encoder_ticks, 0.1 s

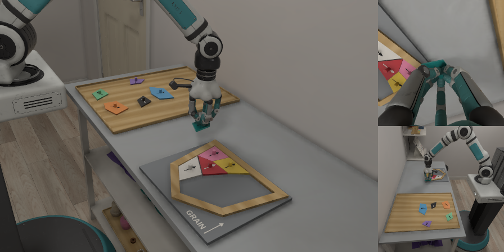R joints 27 35 101 0 44 -30, 545 -249 82, 0 0 -100, 100 5 0, 6, tips 0 -10 146, 10 -3 147, 7 9 147, -7 9 146, -10 -3 147. Torso joints 668. Base. Camera -70 -1023 641, 51 70 -51, 83 -56 6
2359,2451,3195,2051,2545,1703,6,0,-10,146,10,-3,147,7,9,147,-7,9,146,-10,-3,147,668,0,0,2048

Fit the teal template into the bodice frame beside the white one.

2422,2438,3218,2051,2536,1657,15,0,9,132,-19,7,124,-12,-16,124,11,-15,124,19,6,124,668,0,0,2048
